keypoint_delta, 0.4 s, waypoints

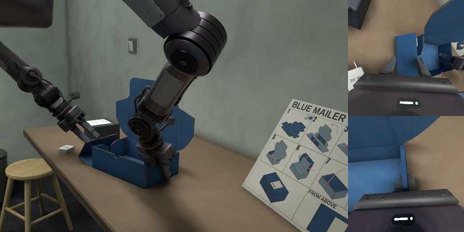R -13 405 944, 30 88 38, 79 0 -62, 9. L -279 355 1115, 70 71 6, 58 -52 -63, 56. Base. Camera 427, 1 23 97, 100 -4 0

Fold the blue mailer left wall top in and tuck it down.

R498506498507498501500498507 L540483470498503500498502501 B500500500
